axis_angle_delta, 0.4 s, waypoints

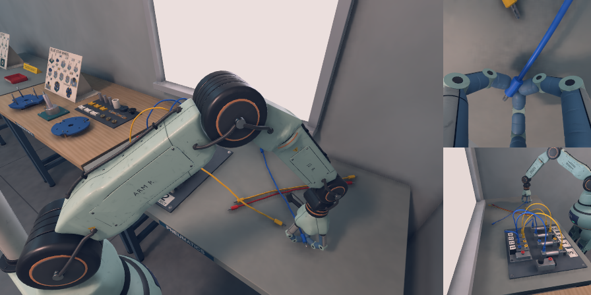R 427 -347 22, -1 0 -100, 63 -78 0, 8, tips 0 -17 132, 6 7 129, -7 7 129. Base. Camera -50 -369 693, 65 46 -60, 57 -82 -1

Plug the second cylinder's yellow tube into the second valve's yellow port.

position: 0.1 -0.2 -2.0; rotation: -0.65 -0.54 0.53 0.4; gripper: 1.1; thumb: 0.0 -0.2 0.0; index: 0.2 0.1 0.0; middle: -0.2 0.1 0.0
base: 0.0 0.0 0.0
